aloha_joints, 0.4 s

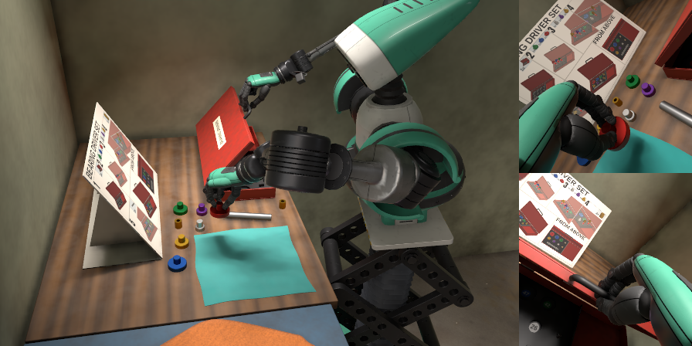R joints 43 142 -56 138 46 9 64, 393 -391 210, 38 8 -92, 90 18 39, 0, tips 16 44 123, 24 54 124, 6 50 124, -10 43 56, -22 42 51. L joints -52 145 54 133 41 -53 97, 442 14 116, 16 -6 -98, -90 39 -17, 9, tips 14 -34 124, 23 -56 125, 6 -60 125, -10 -43 56, -22 -42 51. Torso joints 219. Base. Camera 337 1020 810, 1 -86 -51, -100 -2 3
[-0.900, 2.532, 0.942, 2.313, 0.719, -0.929, 1.686, 0.09, 0.014, -0.034, 0.124, 0.023, -0.056, 0.125, 0.006, -0.060, 0.125, -0.010, -0.043, 0.056, -0.022, -0.042, 0.051, 0.749, 2.472, -0.978, 2.406, 0.804, 0.161, 1.119, 0.00, 0.016, 0.044, 0.123, 0.024, 0.054, 0.124, 0.006, 0.050, 0.124, -0.010, 0.043, 0.056, -0.022, 0.042, 0.051, 0.219, 0.000, 0.000, 0.000]

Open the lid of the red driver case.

[-0.900, 2.525, 0.942, 2.314, 0.719, -0.915, 1.680, 0.00, 0.014, -0.051, 0.117, 0.022, -0.051, 0.124, 0.005, -0.046, 0.119, -0.010, -0.043, 0.056, -0.021, -0.042, 0.051, 0.270, 2.576, -0.459, 2.132, 0.584, 0.199, 1.733, 0.01, 0.017, 0.056, 0.118, 0.022, 0.049, 0.123, 0.006, 0.043, 0.121, -0.010, 0.043, 0.056, -0.022, 0.042, 0.051, 0.219, 0.000, 0.000, 0.000]
